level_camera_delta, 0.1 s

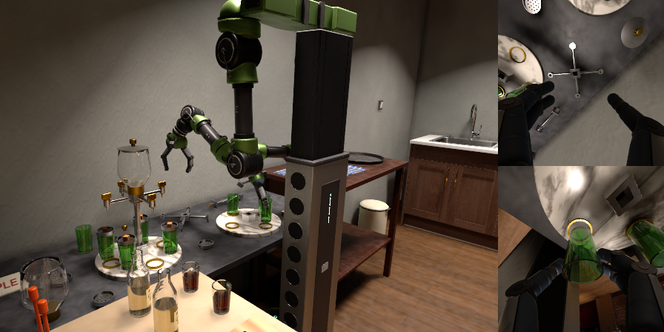R 79 482 1343, 34 94 4, -11 0 99, 45, tips 0 -31 145, 12 32 147, -12 32 147. L -297 352 1402, 0 100 0, -99 0 15, 79, tips 0 49 146, 12 -47 147, -12 -47 147. Base. Camera 608, 0 23 97, 100 -2 0

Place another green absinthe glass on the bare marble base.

R501504499500500500485t500513497i500489498m500488498 L500500500500500500501t500500500i500500500m500500500
